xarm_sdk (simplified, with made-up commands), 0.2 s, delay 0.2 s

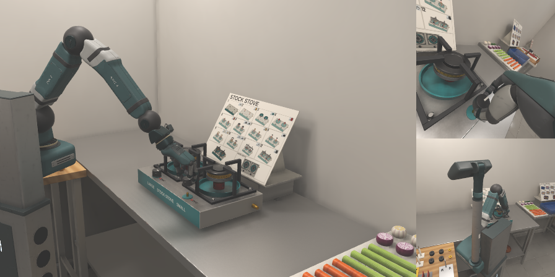R 168 -561 143, 22 -2 -98, -14 -99 -1, 18, tips 15 24 124, 16 68 125, 7 45 63. Base. Camera -1014 -1210 695, 86 42 -29, 44 -90 1
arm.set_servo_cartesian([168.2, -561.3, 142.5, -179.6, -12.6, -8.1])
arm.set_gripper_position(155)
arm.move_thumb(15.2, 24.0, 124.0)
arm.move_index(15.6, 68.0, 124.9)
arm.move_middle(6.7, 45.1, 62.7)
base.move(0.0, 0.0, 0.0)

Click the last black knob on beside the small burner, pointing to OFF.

arm.set_servo_cartesian([167.2, -561.8, 121.4, -180.0, -12.6, -8.0])
arm.set_gripper_position(20)
arm.move_thumb(16.7, 39.4, 120.2)
arm.move_index(17.4, 53.3, 121.0)
arm.move_middle(6.7, 44.6, 63.3)
